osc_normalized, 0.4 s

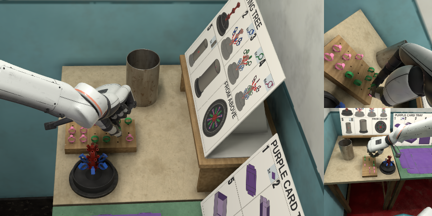R 663 -18 82, 35 -11 -93, 52 85 9, 0, tips 21 56 176, 23 74 178, 9 61 99, -14 57 88, -30 57 79. Base. Camera 134 -906 1157, 44 57 -69, 83 -56 6

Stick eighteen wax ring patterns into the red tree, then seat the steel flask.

[-0.044, -0.127, 0.254, 0.121, 0.228, -0.013, 1.00, 0.000, 0.000, 0.000, 0.000, 0.000, 0.000, 0.000, 0.001, -0.021, 0.003, 0.006, -0.022, -0.006, 0.010, -0.024, 0.000, 0.000, 0.000]
